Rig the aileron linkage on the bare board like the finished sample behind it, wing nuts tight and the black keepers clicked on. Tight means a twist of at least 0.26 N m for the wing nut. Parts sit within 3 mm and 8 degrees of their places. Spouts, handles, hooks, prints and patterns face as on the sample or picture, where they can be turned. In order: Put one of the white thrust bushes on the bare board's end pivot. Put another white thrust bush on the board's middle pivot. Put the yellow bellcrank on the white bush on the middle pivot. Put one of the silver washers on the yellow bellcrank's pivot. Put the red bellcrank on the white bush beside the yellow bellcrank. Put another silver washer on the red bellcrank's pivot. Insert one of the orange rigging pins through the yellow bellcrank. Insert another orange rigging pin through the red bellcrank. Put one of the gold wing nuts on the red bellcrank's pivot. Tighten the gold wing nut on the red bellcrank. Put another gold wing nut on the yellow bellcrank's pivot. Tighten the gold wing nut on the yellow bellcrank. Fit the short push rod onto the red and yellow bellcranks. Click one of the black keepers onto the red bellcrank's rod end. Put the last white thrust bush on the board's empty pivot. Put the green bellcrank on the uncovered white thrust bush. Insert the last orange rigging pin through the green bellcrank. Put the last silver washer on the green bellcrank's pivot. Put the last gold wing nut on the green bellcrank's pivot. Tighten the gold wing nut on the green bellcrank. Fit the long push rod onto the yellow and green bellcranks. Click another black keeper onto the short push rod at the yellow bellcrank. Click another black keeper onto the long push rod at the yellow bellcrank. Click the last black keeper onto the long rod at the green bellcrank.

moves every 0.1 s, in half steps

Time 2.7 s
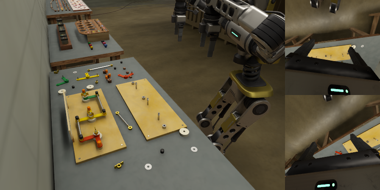C535 R549595532500600500502500400110e577551598 L570587462501600500502500400110e593545395

hold
R500506500 L500506500
R500520500e500518500 L500520500e500518500
R500536500e500536500 L500536500e500536500
R500544500e500546500 L500544500e500544500
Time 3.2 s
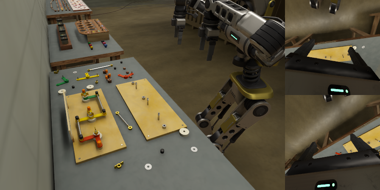C535 R549600532500600500502500400110e577554598 L570593462501600500502500400110e593549395

R500540500e500542500 L500538500e500542500
R500528500e501532498 L500528500e500532500
hold
hold
hold
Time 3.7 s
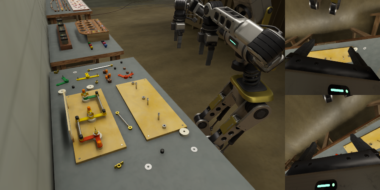C535 R549605532500600500502500400110e577561598 L570597462501600500502500400110e593555395

hold
hold
L496500499500496500500
L486502493504486501500
L466506482508468501500e500528483
L446514466512446502500e499548472
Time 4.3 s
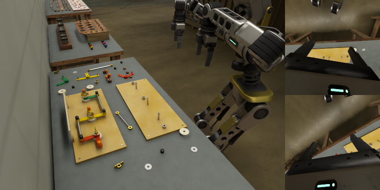C535 R549605532500600500502500400110e577561598 L567598460500600503514503401110e593558393

L430522447513426500500e501560466
L422532428513408498500e509568463
L422546404510394495500e519574460
L427560383506386494500e529576459
L441568367501384492500e536566464
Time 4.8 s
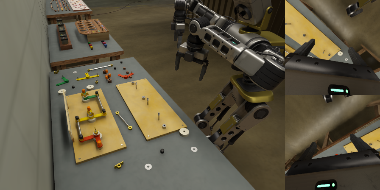C535 R549605532500600500502500400110e577561598 L547608439496599511584509447110e597576383

L461572359497388490500e541560468
L481570364493398489500e544546473
L497562378491412490500e540538478
L507548403490432492500
L510530438491456495500
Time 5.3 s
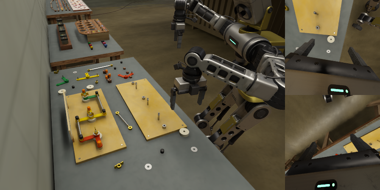C535 R549605532500600500502500400110e577561598 L543625406499600503595500531110e607587377

L504514470494480498500
hold
hold
hold
hold
R500530500 L499528502
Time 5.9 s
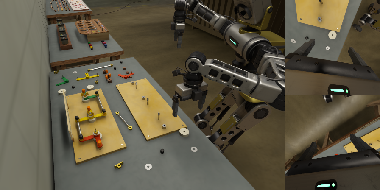C535 R549605532500600500502500400110e577561598 L543627402500600500592500539110e609588376

R500560500 L499560502500500500460
R500576500 L499578502500500500460
R500574500 L499576502500500500460
R502566501 L502572501500500500481
R500550500 L500566500
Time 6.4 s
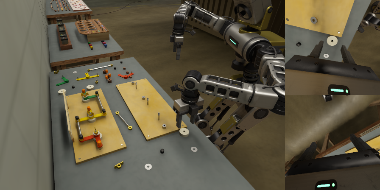C535 R549624532500600500502500400110e575569600 L543647402500600500592500539058e610592376

R500528500 L500544500
L500522500
hold
hold
hold
R500500500
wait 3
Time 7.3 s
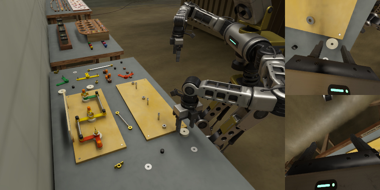C535 R549626532500600500502500400110e574570600 L543651402500600500592500539058e610593376

L501512498
L501524498
L501528498
L498524499
L500514500
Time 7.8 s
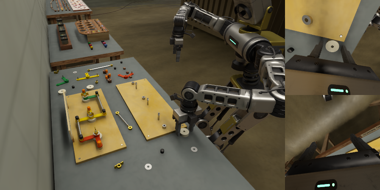C535 R549626532500600500502500400110e574570600 L543657402500600500592500539058e610595376

hold
L500500500
L500500500500500500472
hold
hold
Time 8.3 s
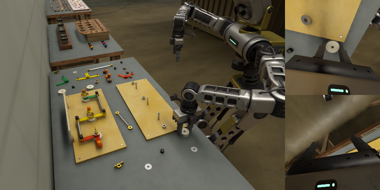C535 R549626532500600500502500400110e574570600 L543657402500600500592500539041e610595376

hold
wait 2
L500486500
L497468501
L492444506
L485428512
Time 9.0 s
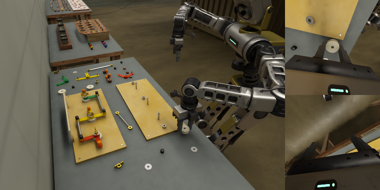C535 R549626532500600500502500400110e574570600 L543651402500600500592500539041e610594376

L463430527
L440448542
L423472555e416490540
Re503490497 L415490561e414490552
L420498557
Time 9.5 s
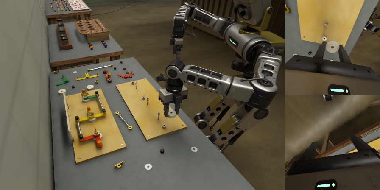C535 R549626532500600500502500400110e575570600 L526639414501600500592499539041e592591385

L434504549
L457510531
L478514515
L492510504
hold
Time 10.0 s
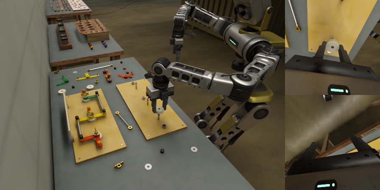C535 R549626532500600500502500400110e575569600 L516641421500600500592500539041e582591393

hold
L500500500
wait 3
L500504500
L498508499
L498510499
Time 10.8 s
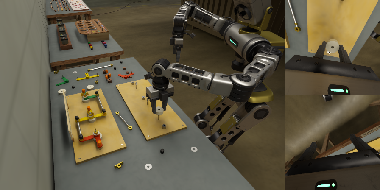C535 R549626532500600500502500400110e575569600 L516642421500600500592500539041e582592393

L500510500
L500512500
L500516500
L500524500
L500532500
